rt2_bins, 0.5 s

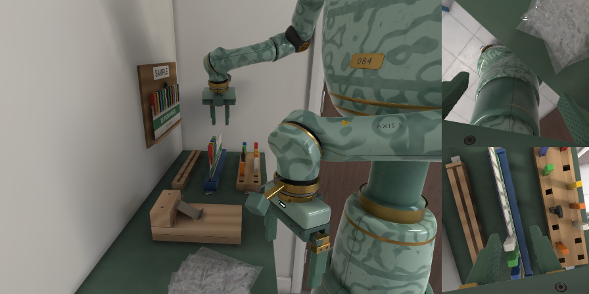R 182 -528 1019, -11 -21 -97, -87 49 -1, 36. L 284 26 914, 0 0 -100, 0 -100 0, 110. Base. Camera 534 326 1245, -36 -87 -33, -92 39 -2

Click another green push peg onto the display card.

0 50 100 95 128 128 128 171 128 128 128 128 128 128 0 128 128 128
